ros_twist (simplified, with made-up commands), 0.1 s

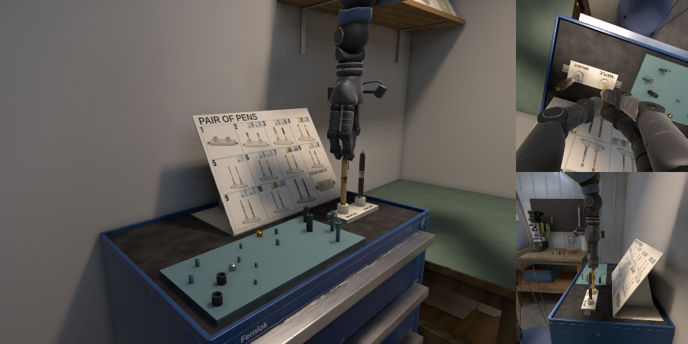R 641 -350 171, 0 0 -100, -8 100 0, 0, tips 0 -10 177, 15 9 178, -15 8 178. Base. Camera 304 400 312, 62 -75 -23, -77 -63 -2

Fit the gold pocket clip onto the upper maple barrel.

twist: {linear: {x: 0.006, y: -0.001, z: -0.020}, angular: {x: 0.00, y: 0.00, z: 0.00}}
gripper: {position: 0.001}
thumb: {thumb_x: 0.000, thumb_y: 0.000, thumb_z: 0.000}
index: {index_x: 0.000, index_y: 0.000, index_z: 0.000}
middle: {middle_x: 0.000, middle_y: 0.000, middle_z: 0.000}
cmd_vel: {linear: {x: 0.000, y: 0.000}, angular: {z: 0.00}}
